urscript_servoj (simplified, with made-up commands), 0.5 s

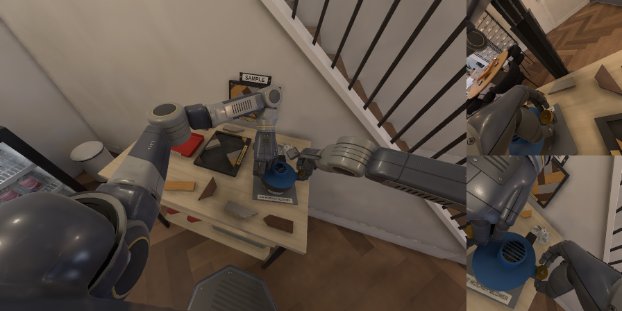R joints 37 103 -98 108 65 -62 70, 501 -87 114, 0 0 -100, 98 19 0, 31, tips 15 24 125, 23 70 126, 6 70 125, -10 40 66, -21 39 59. L joints 14 89 -87 55 121 -110 -115, 468 66 113, 0 -1 -100, 96 28 0, 31, tips 15 -24 124, 24 -70 125, 6 -69 126, -10 -40 66, -21 -39 59. Torso joints 495. Base. Head 20 47. Camera 109 27 555, 64 23 -73, 34 -94 0
right: servoj([0.6519, 1.7993, -1.7122, 1.8809, 1.1336, -1.0765, 1.2247])
right: rq_move(172)
right: set_thumb([0.015, 0.024, 0.125])
right: set_index([0.023, 0.070, 0.126])
right: set_middle([0.006, 0.070, 0.125])
right: set_ring([-0.010, 0.040, 0.066])
right: set_little([-0.021, 0.039, 0.059])
left: servoj([0.2365, 1.5619, -1.5247, 0.9657, 2.1155, -1.9175, -2.0145])
left: rq_move(174)
left: set_thumb([0.015, -0.024, 0.124])
left: set_index([0.024, -0.070, 0.125])
left: set_middle([0.006, -0.069, 0.126])
left: set_ring([-0.010, -0.040, 0.066])
left: set_little([-0.021, -0.039, 0.059])
set_torso([0.495])
set_base([0.000, 0.000, 0.0000])
set_head([0.3515, 0.8206])

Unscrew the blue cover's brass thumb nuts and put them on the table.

right: servoj([0.2438, 1.7732, -1.7441, 1.6008, 1.2482, -1.7774, 2.1985])
right: set_thumb([0.016, 0.023, 0.124])
right: set_index([0.024, 0.070, 0.126])
left: servoj([-0.0231, 1.7944, -1.9667, 0.9852, 2.0821, -2.0077, -2.9658])
left: rq_move(173)
left: set_middle([0.006, -0.069, 0.125])
set_base([0.000, 0.000, 0.0001])
set_head([0.3497, 0.8208])
